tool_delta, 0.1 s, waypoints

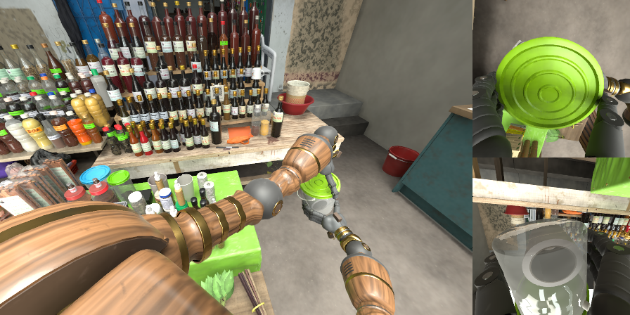R 364 651 523, -27 3 96, -95 16 -27, 126, tips 0 -86 139, 23 59 147, 0 61 147, -23 63 147. L 349 546 536, 19 98 2, 39 -6 -92, 126, tips 0 82 141, 23 -84 140, 0 -87 139, -23 -83 141. Camera 806, 0 61 79, 100 0 0

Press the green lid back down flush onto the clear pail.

R492499504500498497488t500555513i500477501m500476501r500475502 L496498524499500500500t500469510i500514507m500519508r500515507
